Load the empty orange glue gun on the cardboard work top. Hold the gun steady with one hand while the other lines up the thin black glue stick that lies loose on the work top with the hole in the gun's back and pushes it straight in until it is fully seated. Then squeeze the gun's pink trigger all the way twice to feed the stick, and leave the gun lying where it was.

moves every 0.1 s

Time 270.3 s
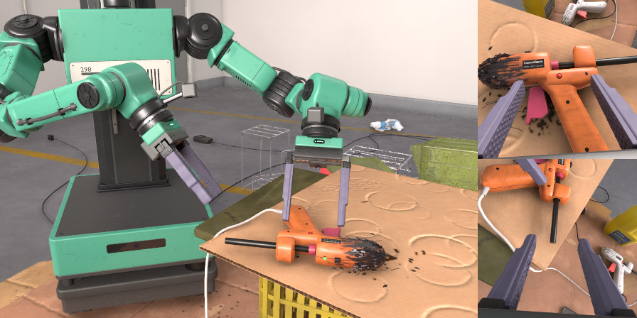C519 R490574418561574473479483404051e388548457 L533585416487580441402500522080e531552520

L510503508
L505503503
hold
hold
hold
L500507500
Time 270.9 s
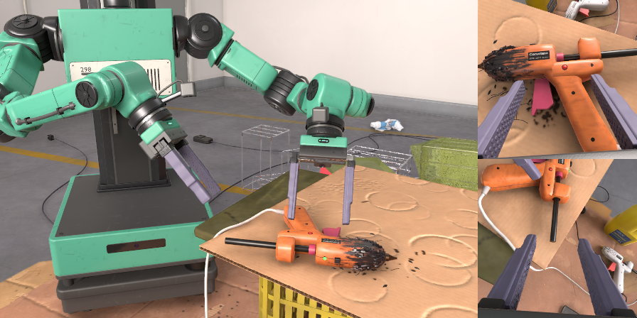C519 R490574418561574473479483404051e388547456 L535586418487580441402500522080e532551522

L500511500
L500513500
L500512500500499500500
L502509500500495500500
L503506501500492500500e499503506
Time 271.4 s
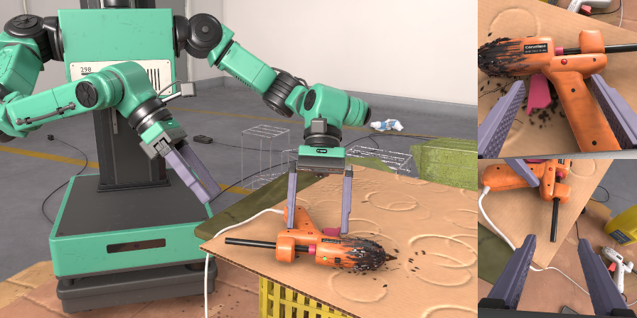C519 R490574418561574473479483404051e388547456 L535591418489580441402500519080e531553524

L503504503500489500500
L503505503500488501500
L503504502500491500500
L501503501500495500486
L497502500500498500500
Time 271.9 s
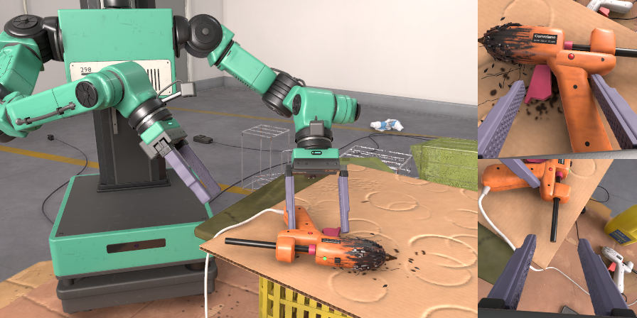C519 R490574418561574473479483404051e388547456 L536592419499580440400500502080e531554527

L494502500
L495502500500500500494
hold
hold
L500502500501500501490
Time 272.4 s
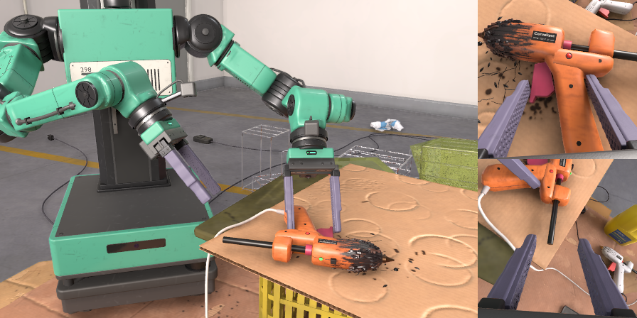C519 R490574418561574473479483404051e388547456 L534592419500580439400500501068e531554527

L500502500501500501490
L501502500500500500490
L501502499500500500490
L501502499500500500490
L501502500500501500490
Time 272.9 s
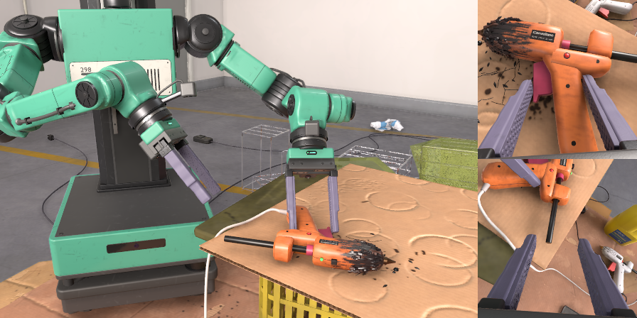C519 R490574418561574473479483404051e388547456 L534592419500580440400500500060e531554527

L501502500500501500490
L501502500500500500490
hold
hold
L505502499500500500512
L508502499500500500520
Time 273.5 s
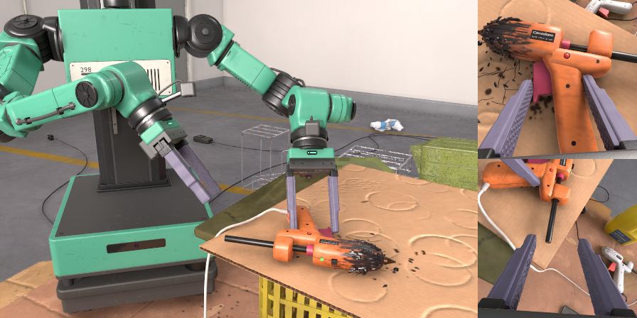C519 R490574418561574473479483404051e388547456 L534592419500580440400500501060e531554527

L506502500
L502502500
hold
L501502499500500500486
L497502499500499500500
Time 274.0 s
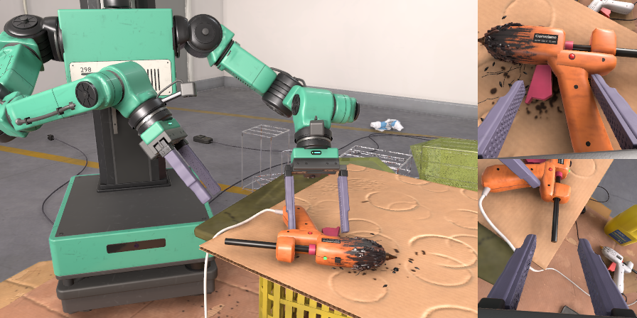C519 R490574418561574473479483404051e388547456 L536592419499580440400500501078e531553527

L494502500500498500460
L494502500500498500490
L498502500500499500490
L500502499500500501490
L501502499500501501490
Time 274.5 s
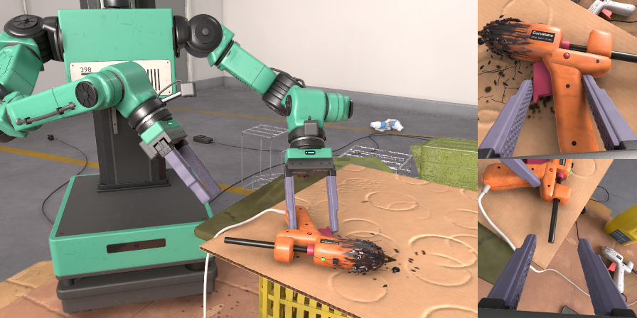C519 R490574418561574473479483404051e388547456 L534592420501580439400500498060e531554527

hold
hold
L501502500500500500500
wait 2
L505502500500502500512
L508502499500503500520
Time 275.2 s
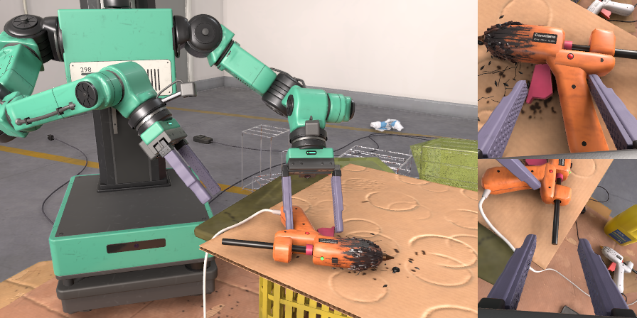C519 R490574418561574473479483404051e388547456 L534592420500580439400500499075e531554527

L506502499
L503501499
L502496500
L501489500
L500479503
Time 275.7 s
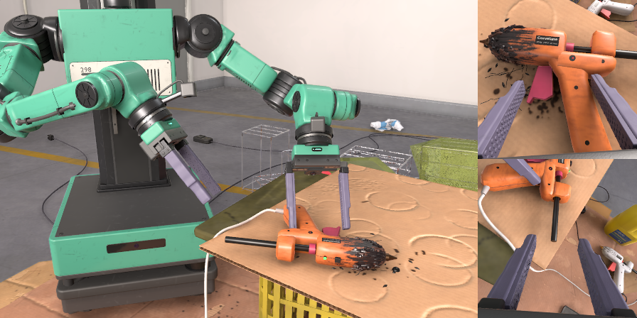C519 R490574418561574473479483404051e388547456 L536590419500580439400500500080e532552527

L500473507
L500469512
L501468516e509486510
L501476513
L501486508
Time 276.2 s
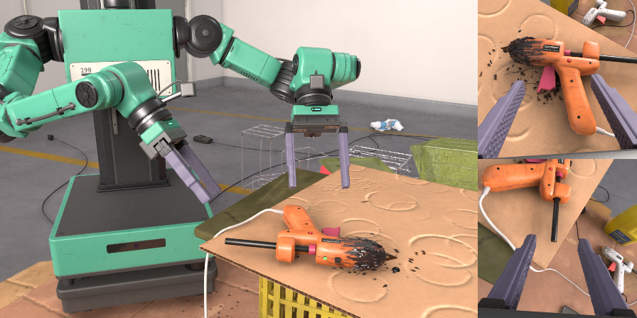C519 R490574418561574473479483404051e388548456 L536572426500579439400500500080e536546531

L500495504
hold
L501502499
hold
hold
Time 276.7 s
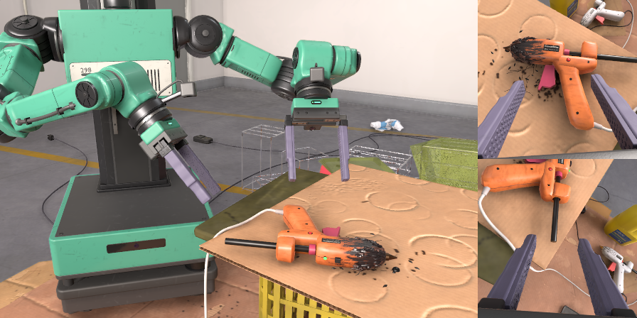C519 R490574418561574473479483404051e388548456 L536570427500579439400500501080e537545532

hold
hold
hold
hold
hold
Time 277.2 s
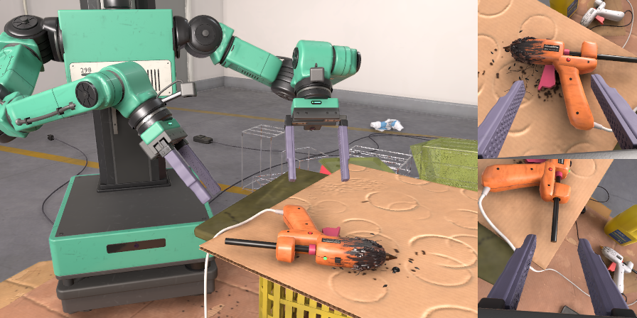C519 R490574418561574473479483404051e388548456 L536570427500579439400500501080e537545532

hold
hold
hold
hold
hold
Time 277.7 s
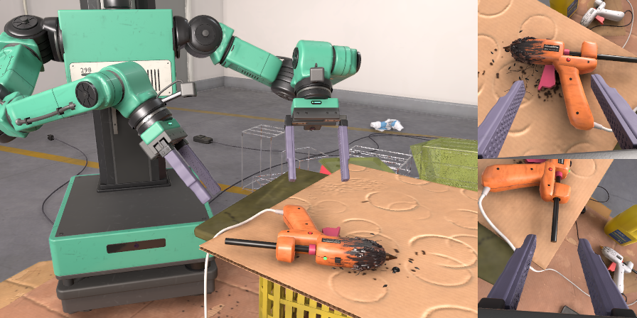C519 R490574418561574473479483404051e388548456 L536570427500579439400500501080e537545532

done
